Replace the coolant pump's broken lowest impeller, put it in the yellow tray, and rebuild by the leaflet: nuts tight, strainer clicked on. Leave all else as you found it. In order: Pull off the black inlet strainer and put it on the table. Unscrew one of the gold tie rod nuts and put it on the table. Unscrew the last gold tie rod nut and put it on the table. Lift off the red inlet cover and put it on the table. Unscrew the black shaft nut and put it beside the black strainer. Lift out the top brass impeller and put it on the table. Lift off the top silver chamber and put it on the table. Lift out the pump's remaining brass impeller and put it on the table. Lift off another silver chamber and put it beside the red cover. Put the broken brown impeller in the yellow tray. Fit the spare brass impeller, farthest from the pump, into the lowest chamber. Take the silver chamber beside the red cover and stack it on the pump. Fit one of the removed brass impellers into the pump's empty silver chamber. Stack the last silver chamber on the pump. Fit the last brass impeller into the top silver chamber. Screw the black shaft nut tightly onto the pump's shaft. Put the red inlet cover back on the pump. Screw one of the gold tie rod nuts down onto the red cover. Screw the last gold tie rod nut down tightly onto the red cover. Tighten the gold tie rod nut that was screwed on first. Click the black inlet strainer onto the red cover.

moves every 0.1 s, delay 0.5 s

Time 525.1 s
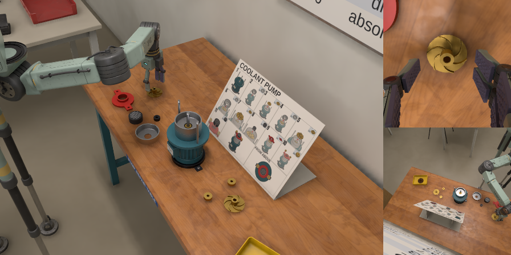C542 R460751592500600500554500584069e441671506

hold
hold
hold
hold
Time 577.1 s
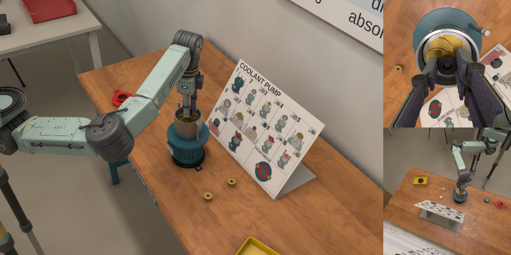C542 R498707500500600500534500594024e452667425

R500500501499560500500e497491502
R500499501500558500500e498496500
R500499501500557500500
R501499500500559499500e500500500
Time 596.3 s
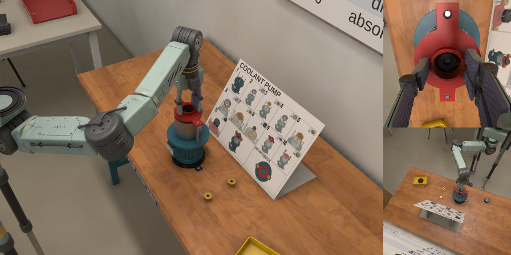C542 R498705500501600500586499551046e452666425

R501500501500499500500
R500500501500500500500
R499500501500501500500
R499500500
R499499498500499500500
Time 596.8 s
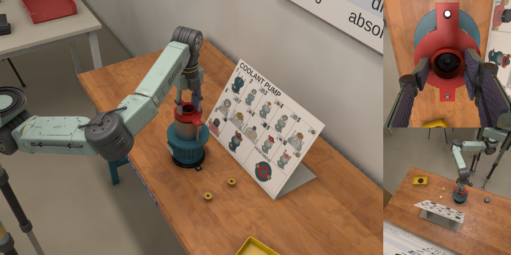C542 R498705500500600500586500551046e452666426

R500499498
R501500499500501500500
R501500500500500500500
R500501500500499500500
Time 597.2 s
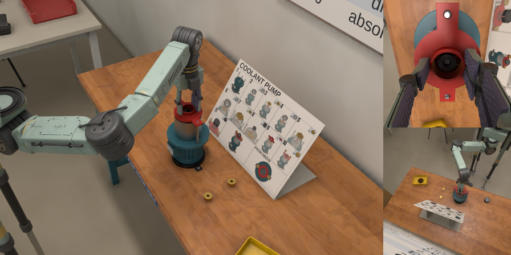C542 R498705500500600500586500550046e452666426

R500502500500500500500
R500502500500501500500
R500501500
R500501500
hold
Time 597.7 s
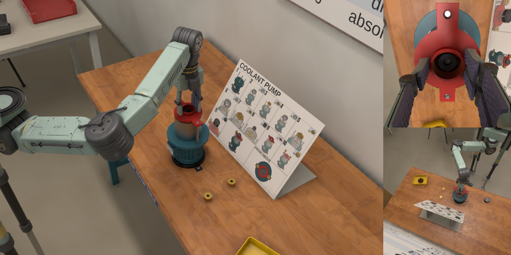C542 R498705500500600500586500551046e452667426

R500500500
hold
hold
R500501500500499500511
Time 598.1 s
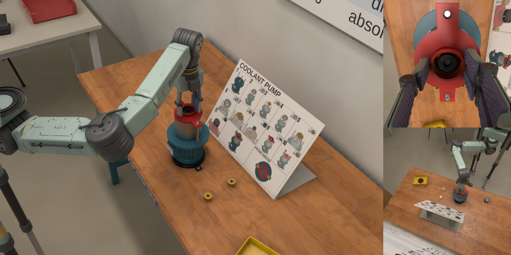C542 R498706500500600500586500550046e452667425

hold
R500500500500500500500
hold
R500493500
R500483500
R502477494500500500487
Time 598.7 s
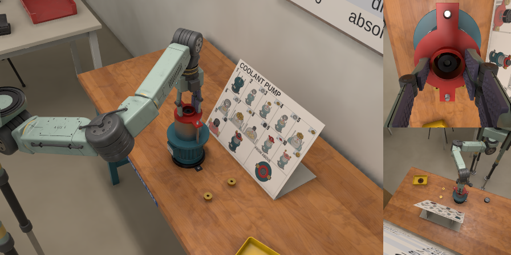C542 R498706500500600500586500551048e452667425

R506479482
R511489468
R515499457
R516509453500501500500
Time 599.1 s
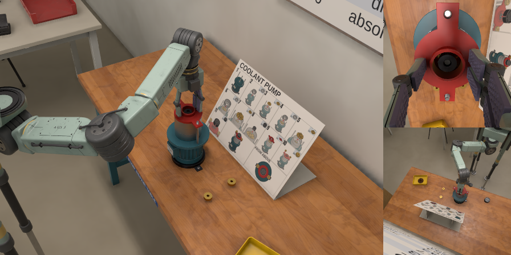C542 R498705500500600500586500551058e452667426

R516516453e486500475
R515522455e486499477
R514528457
R513534462
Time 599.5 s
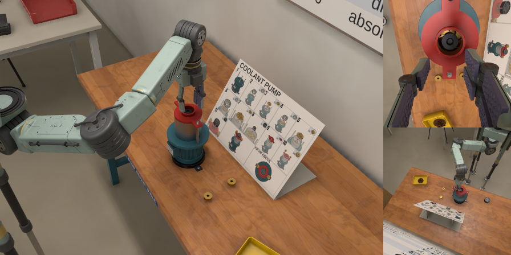C542 R501697492500600500586500551044e449663423

R511538468
R509543472
R508546478
R506545484
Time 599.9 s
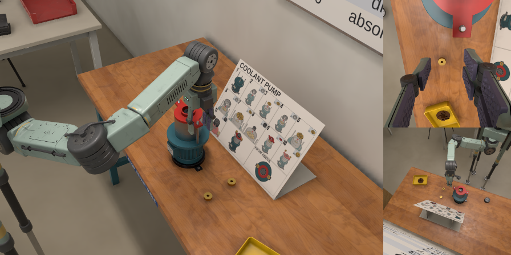C542 R508703472500600500587500550045e444665412

R503541491
R501533495
R500523498500501500500
R500513499
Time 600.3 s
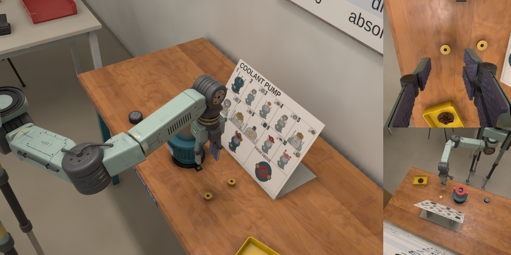C542 R513720457500600500587500550045e441674404

hold
R500501500
hold
hold
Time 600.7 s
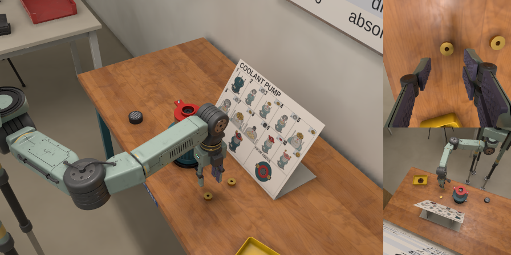C542 R515738452500600500587500550045e440683401

R500512500500500500491
R500524500
R500529500
R501526501
R500524501
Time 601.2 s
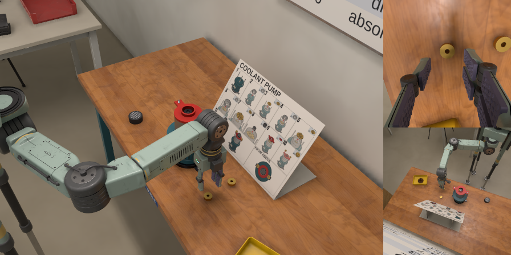C542 R515742452500600500587500549045e440684400

R500518500
R499509499
R500502500
hold
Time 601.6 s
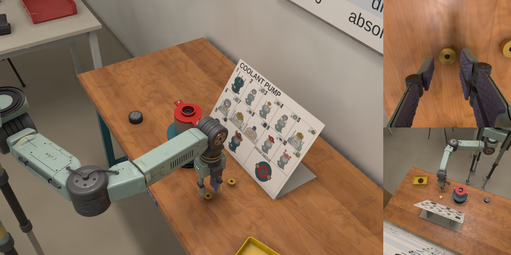C542 R515750452500600500587500549036e440688400

R500500500500500499482
hold
hold
hold
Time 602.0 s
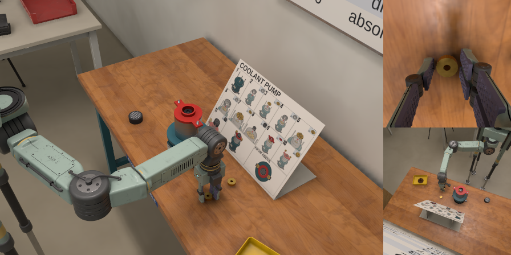C542 R515758452499600500587500549036e441692400

hold
hold
hold
hold
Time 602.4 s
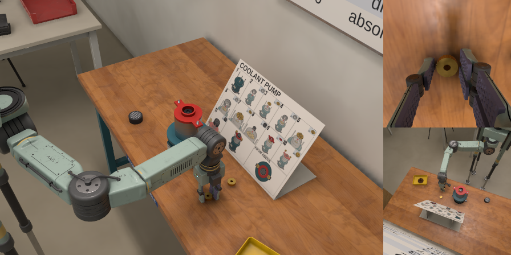C542 R515758452500600500587500549032e440692400

hold
hold
R500487500
R500474500500499500500
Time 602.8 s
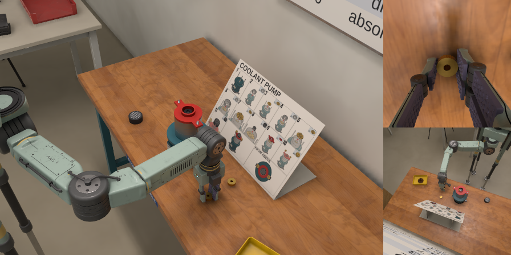C542 R515758452500600500587500549026e440692400

R500462502500497501500
R499455505500494501500
R498452508500489500500
R497453511500485500500
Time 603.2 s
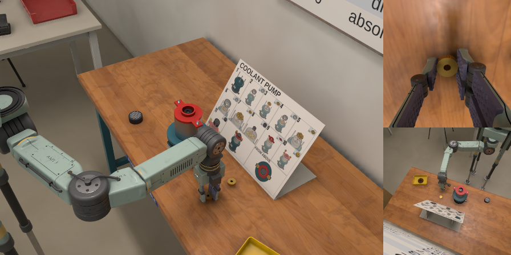C542 R515758452500600500587500549026e440692400

R496453515500480500500
R496455518499476501500
R495457522499471501500
R494459526500466500500
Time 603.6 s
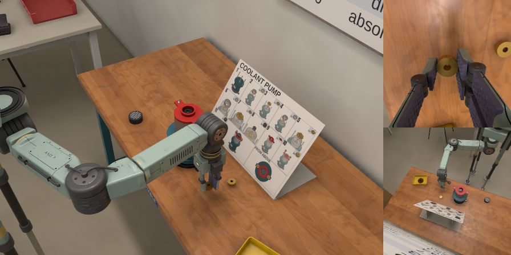C542 R515742453500600500584500554026e440684401

R493461529500461500500
R492465531500458500500e507481520
R492470533500456500500e506480521
R492476533500455500500e507486521
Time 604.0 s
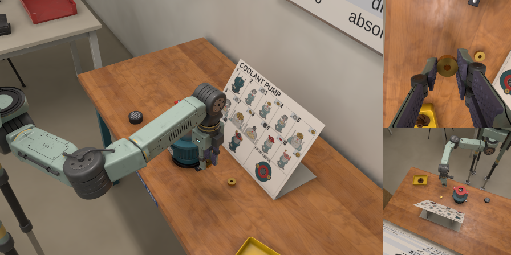C542 R513721459500600500565500576026e442674405

R493486529500460500500
R494495524500467500500
R496504516500478501500
R498509509501488501500
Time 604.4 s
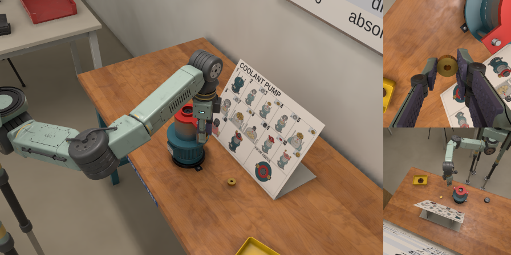C542 R510704472500600500512500599026e445666413

R499507503501496500500
hold
hold
R500500500500500500500
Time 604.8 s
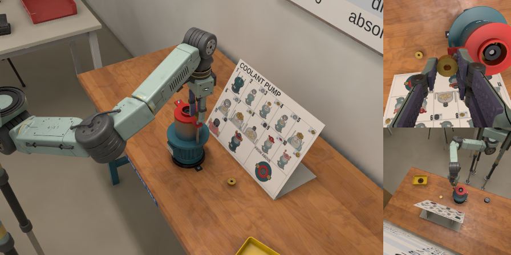C542 R506697485500600500454501589026e448663421

hold
R501503500
R501506500
R500508500
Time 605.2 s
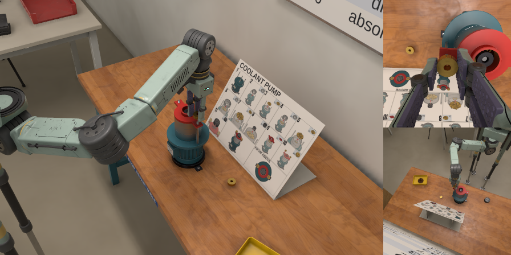C542 R506700487500600500444500583026e449665421

R500508500
R500508500
R500506500
R500504500
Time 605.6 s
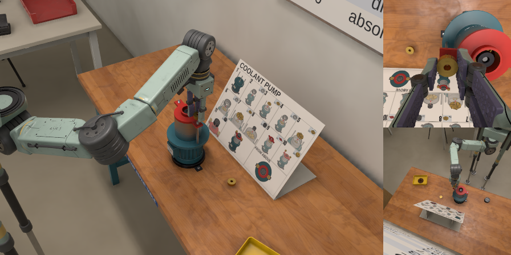C542 R506701487500600500444500583026e449665421

R501502500500504500500
R501502500500524500500
R500502500500545500500
R500502500500554500500
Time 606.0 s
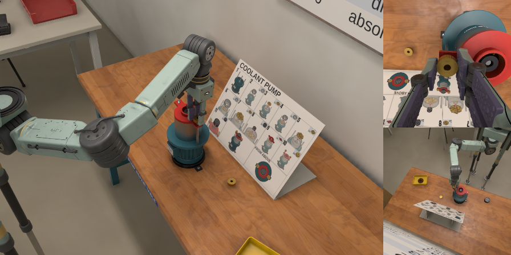C542 R506704487500600500444500583026e449667420

R501502500500557500500
R501502500500556500500
R501503500500555500500
R500503500500556500500
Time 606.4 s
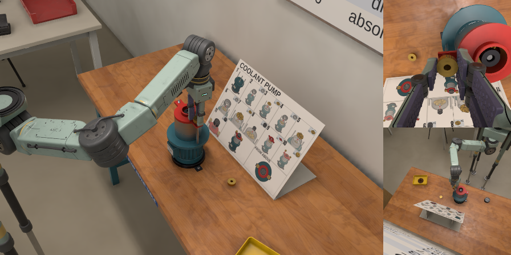C542 R506704487500600500466500594026e449666420

R500503500500557500500
R501503500500558500500e494485502
R501503500500557500500e498493502
R501503500500555500500e501500501
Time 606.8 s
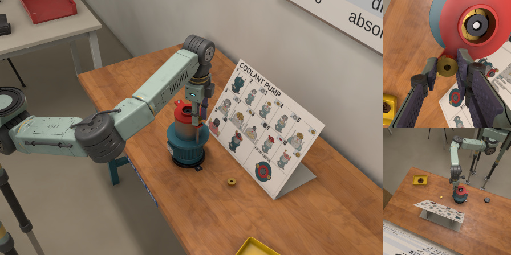C542 R506704487500600500548500588026e448662420

R500503500500556500500
R500502500500557500500e501502500
R500502500500556501500
R500502500500557500500e501500501
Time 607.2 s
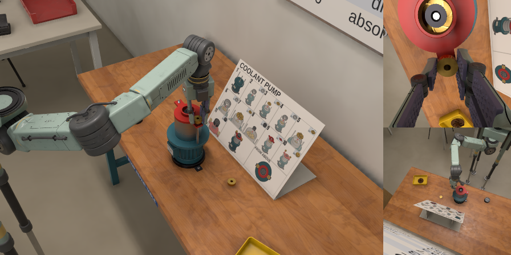C542 R506704487500600500598500520026e445657421

R500502500500556500500e502503500
R500502500500557501500
R500501500500557500500e502503500
R500501500500555500500
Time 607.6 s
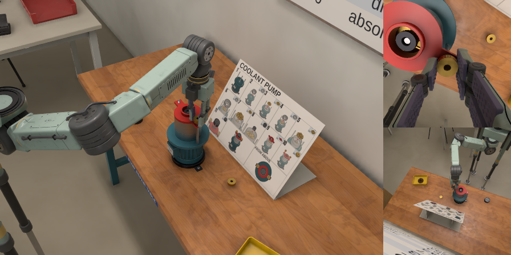C542 R506704487500600500580500440026e445657421

R500501500500555500500e501501501
R500501500500557500500e501502500
R500500500500557500500
R500500500500557500500e501501500
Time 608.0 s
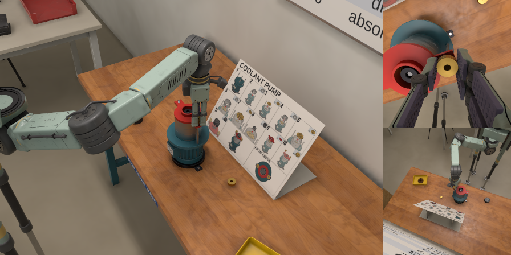C542 R506704487500600500506500400026e445656421

R500499500500556500500
R500498500500556500500
R500498500500552500500e496490503
R500497500500531500500
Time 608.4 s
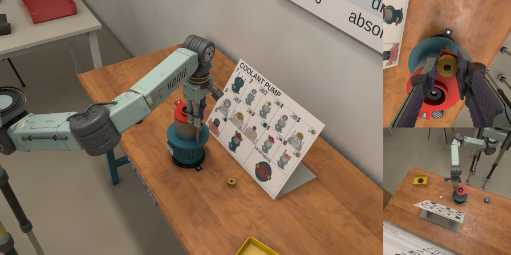C542 R506704487500600500430500429026e445657421

hold
R500497500500502500500
hold
hold
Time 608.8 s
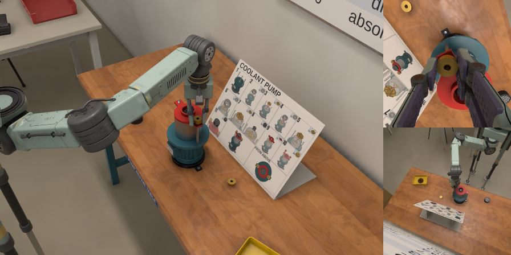C542 R506704487500600500400500507026e445655421

R500499500
hold
hold
hold
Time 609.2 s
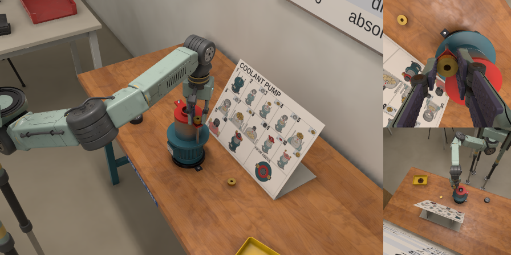C542 R506704487500600500403500525026e444653422

R500500500
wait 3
R500499500500500500510
R500499500500499500507
R500498500500494500500
R500499500500474500500
R500500500500453500500
R500500501500444500500
R500500501500442500500
R500501500500442500500
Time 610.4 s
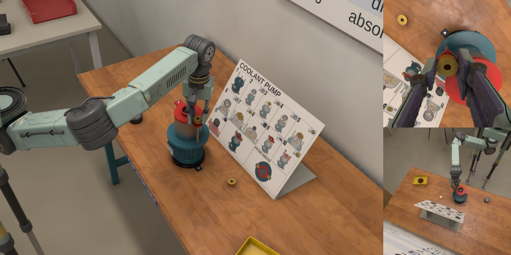C542 R506704487500600500403500524031e444653422

R500501500500442500500
R500501499500442500500
R500500500500442500500
R500500500500441500500
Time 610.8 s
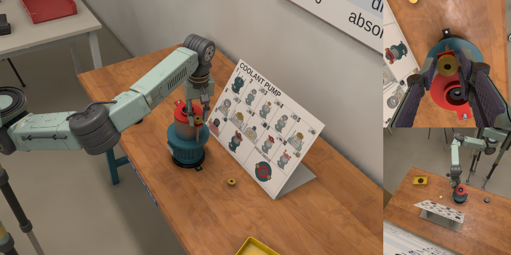C542 R506704487500600500406500465033e446657421

R500500500500442500500
R500501500500442500500
R500500500500440500500e500498501
R500500500500441500500
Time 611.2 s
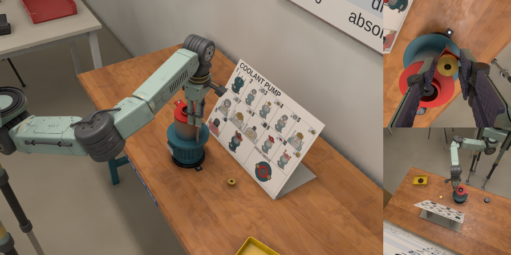C542 R506704487500600500468500405033e448662420

R500500500500442500500
R500501500500442500500e499497500
R500501500500441500500
R500499500500442500500
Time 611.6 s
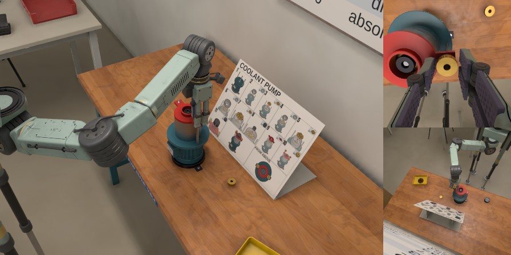C542 R506704487500600500554500416033e449667420

R500500500500441500500e500500500
R500501500500442500500e498495500
R500500500500442500500
R500500500500441500500
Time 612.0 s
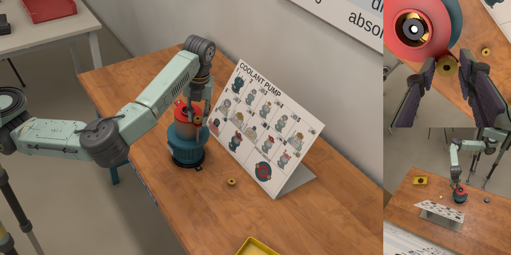C542 R506704487500600500600500490033e449666420

R500501500500446500489e498495499
R500500500500466500500
R500499500500493500500
R500500501500524500500
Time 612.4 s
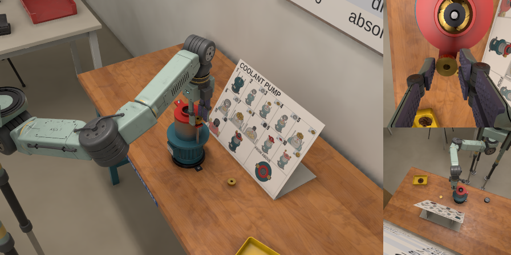C542 R506704487500600500570500571033e449666420

R500500501500548500500
R500500501500558500500
R501500501500558500500
R501500501500558499500
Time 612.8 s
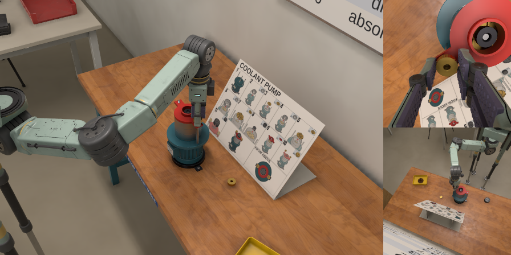C542 R506704487500600500504500600027e449665420

R501500501500559499500e494484502
R501500501500560500500
R501500501500560500500e498496501
R501500501500558500500
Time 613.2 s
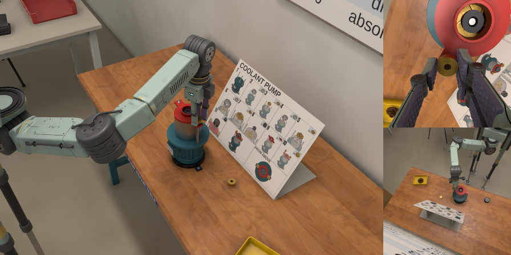C542 R506704487500600500559500581026e448663420

R501500501500559500500e501501500
R501500500500559499500e502503499
R501500500500559499500
R501500500500560500500e501501501
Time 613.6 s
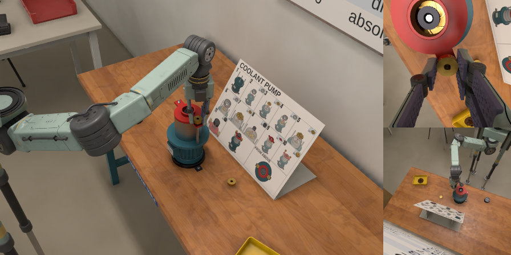C542 R506704487500600500600500504026e445657421

R501500500499560500500
R501500500499558500500e501502500
R501500500500559499500e501503499
R501500500500559500500
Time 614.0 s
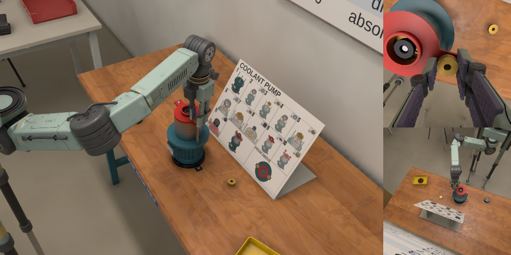C542 R506704487500600500567500426026e446657421

R501500500499558500500e500500501
R500500500499559500500
R500500500500558500500e501502499
R500500500500558500500e501502499
